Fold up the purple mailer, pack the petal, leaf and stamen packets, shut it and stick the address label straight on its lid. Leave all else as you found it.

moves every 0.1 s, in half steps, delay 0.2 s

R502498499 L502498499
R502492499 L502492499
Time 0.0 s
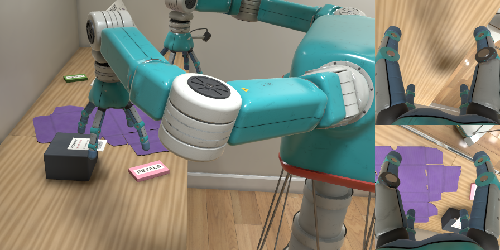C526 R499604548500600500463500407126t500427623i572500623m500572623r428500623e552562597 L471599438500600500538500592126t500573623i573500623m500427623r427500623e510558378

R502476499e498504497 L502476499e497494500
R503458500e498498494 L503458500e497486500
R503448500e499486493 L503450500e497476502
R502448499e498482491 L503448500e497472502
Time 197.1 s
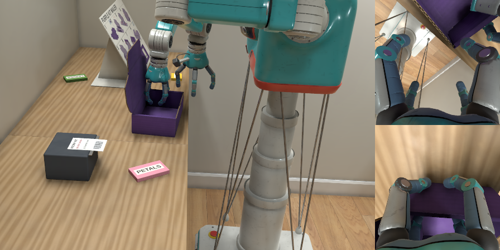C526 R480648598495600497568501426032t500477623i522500623m500522623r478500623e505568664 L514630593500599510400500504103t500557624i560500623m500441623r440500623e497550523

L500494474t500499500
L501490446500502500500
L497488416500512500500
R502496499 L492490397500528500500e503472401
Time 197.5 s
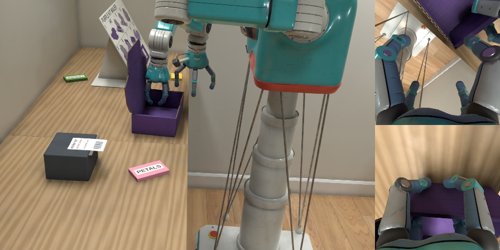C526 R481648598495600496568501426032t500477623i522500623m500522623r478500623e505568664 L514629589500599510400500504102t500558623i558500623m500442623r441500623e496548518

R509482498500502500500 L488494400501558502500
R518464496500506500500 L482500412502584503500
R521454494500508500500 L478506420504596505500
R521448494500508500500 L478506423505600503500
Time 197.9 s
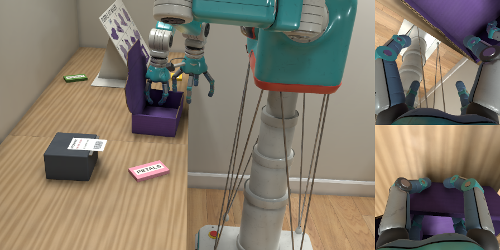C526 R482646598495600496567501426032t500477623i522500623m500522623r478500623e505566665 L512628569503599511406499535102t500558623i558500623m500442623r442500623e498543497

R520434502 L478506423507600505500e525486432
R517422512 L478504423508600507500e528486435
R523426536503500498500 L479502428509598505500
R533436555503496495500 L479504428511596504500
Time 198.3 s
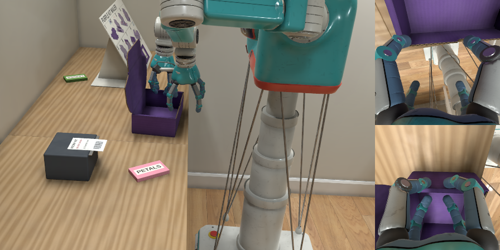C526 R486633598495600497564501423032t500477623i522500623m500522623r478500623e505559668 L507630552508599512454493589102t500558623i558500623m500442623r442500623e504541481

R542450569503494495500 L479506425511596504500
R542456573503494495500 L479506425512596506500
R537464563502496493500 L478506423513596507500
R529472546502496496500 L478506420515596506500
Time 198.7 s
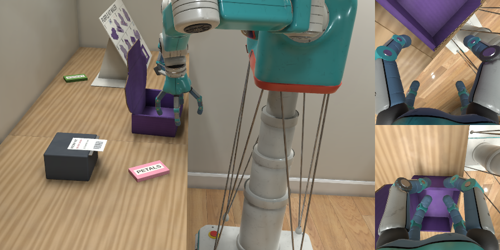C526 R493620610497600499566501425032t500477623i522500623m500522623r478500623e509550682 L502631536514598512524485596102t500558623i558500623m500442623r442500623e511541468

R517484528 L477506419515594506500e535500460
R507492512 L477506419516592508500
L481504434515574506500
L493500465507538502500
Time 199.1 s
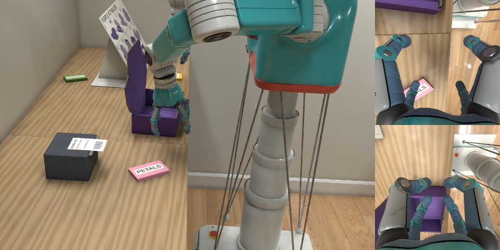C526 R498616619500600499568500426032t500477623i522500623m500522623r478500623e512547689 L497633519518598513580478556102t500558623i558500623m500442623r442500623e519542458

L498498491501512502500
hold
L501498502
hold
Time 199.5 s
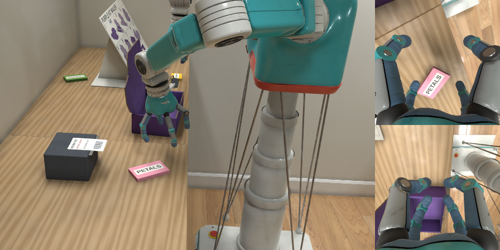C526 R498616619500600500568500426032t500477623i522500623m500522623r478500623e512547689 L495633512519597513592478532102t500558623i558500623m500442623r442500623e521543456

hold
R504498499
R506496498
hold
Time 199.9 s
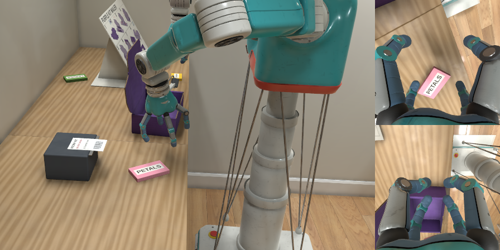C526 R498616619500600500568500426032t500477623i522500623m500522623r478500623e512547689 L495633512519597513592478532102t500558623i558500623m500442623r442500623e521543456

hold
L501498494500506500500
L492502463508538504500e520516480
L481504431515572506500e531520471
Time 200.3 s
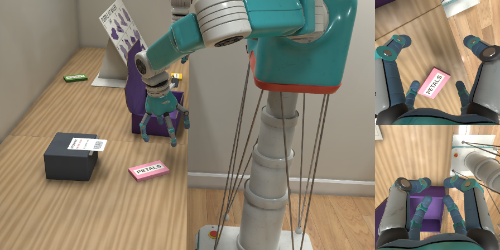C526 R499615619500600500568500426032t500477623i522500623m500522623r478500623e512547689 L495633512519597513592478531102t500558623i558500623m500442623r442500623e521543456

L482506425517574505500e527514476
Re500494500 L486504443514558504500
L491500469508534504500
hold
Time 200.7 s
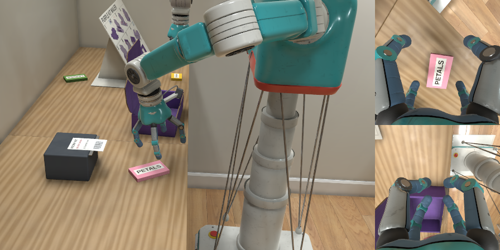C526 R499615619500600500568500426032t500477623i522500623m500522623r478500623e512547689 L491635498522597514596481482102t500558623i558500623m500442623r442500623e527546451

L502498499
hold
L503500500
L510518503500502500500
L517540505
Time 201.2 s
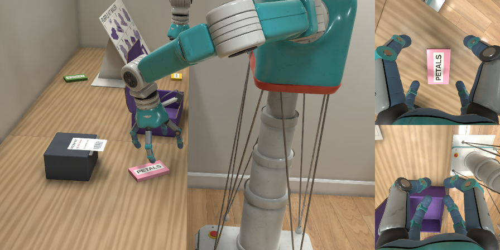C526 R499615619500600500568500426032t500477623i522500623m500522623r478500623e512546688 L491635497522597514595482476102t500558623i558500623m500442623r442500623e527546451

L518550506
L515550506
L509538505
L505526503
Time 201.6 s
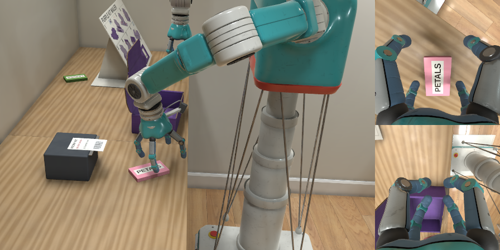C526 R499615619500600500568500426032t500477623i522500623m500522623r478500623e512546688 L494645498522597514595482475102t500558623i558500623m500442623r442500623e526551452

L502512499
L502502499
hold
R502498499 Lm500499501r501500501
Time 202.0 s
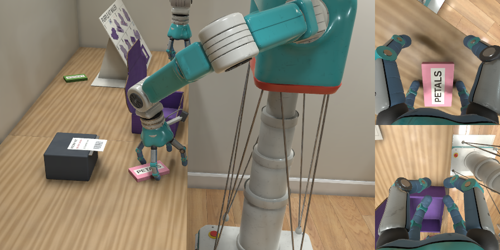C526 R499615619500600500568500426032t500477623i522500623m500522623r478500623e512546688 L494649498522597514595482475101t500558623i558500623m500443623r442500623e525553452

Lt500498500i496500500m500505501r505500501
L502498499t500489500i488500500m500513500r513500500
L499498498t500489500i488500500m500512500r512500500
L498498497t500491500i490500500m500510500r510500500
Lt500495500
L499496498t500505500i499500500m500502500r502500500
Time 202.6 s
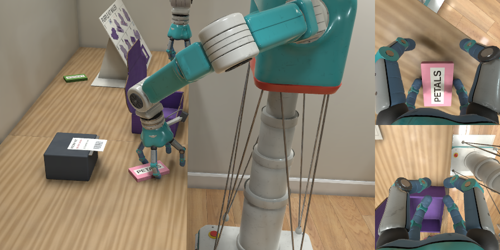C526 R499615619500600500568500426032t500477623i522500623m500522623r478500623e512547688 L493649498522597514595482476082t500548623i548500623m500453623r452500623e525554452

L496498498t500504501i494500500m500507500r507500500
Lt500501500i490500499m500512499r512500499
L500496500
L502488499t500497500
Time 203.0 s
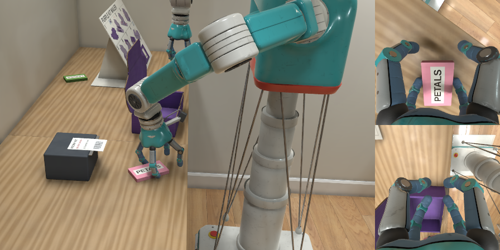C526 R499615619500600500568500426032t500477623i522500623m500522623r478500623e512547688 L493649498522597514595482476082t500550624i543500623m500454623r453500623e525554453

L502480499i498500500m500510499
L498468497
L493460495
L491458495r510500499
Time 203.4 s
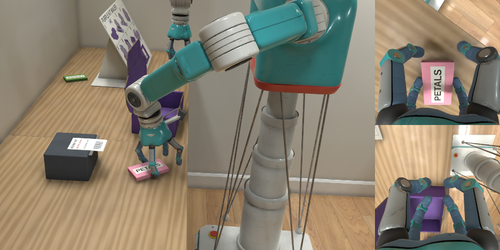C526 R499615619500600500568500426032t500477623i522500623m500522623r478500623e512547688 L493646497522597514595482475078t500547623i535500622m500455623r454500623e525552452

L492462496t500501500
L498476497
L502490499
hold
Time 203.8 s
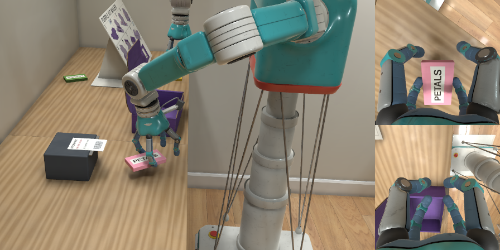C526 R499615619500600500568500426032t500477623i522500623m500522623r478500623e512547688 L491639496522597514595482475078t500547624i535500622m500455623r454500623e527548451

hold
L499490528498488501500
L499482557498476504500
L499474582497466505500e473486524
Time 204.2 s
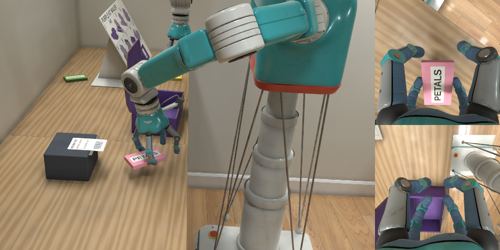C526 R499615619500600500568500426032t500477623i522500623m500522623r478500623e512547688 L491638498521597514596482479079t500547624i535500622m500455623r454500623e526548451

L499472595497458505500
L499472602499458506500
L499474602501460504500
L500476604501460504500
